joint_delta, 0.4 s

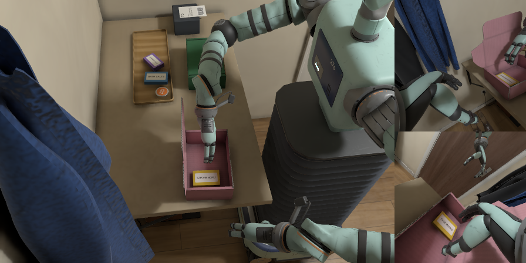R joints 66 23 -58 94 89 -75 11, 424 94 965, 5 0 -100, 9 100 1, 66, tips 13 0 105, 18 78 105, 3 78 105. L joints -41 90 25 124 107 -29 29, 357 364 1006, 4 -49 -87, -100 1 -5, 66, tips 13 0 105, 18 -79 106, 3 -78 105. Torso joints 298. Base. Camera 518 696 1881, -6 -59 -80, -99 11 -1

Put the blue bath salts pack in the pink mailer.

R431689539694542489503501t500499500i500500500m500500500 L500498501499503497498501t500500500i500500500m500499500 B500500500
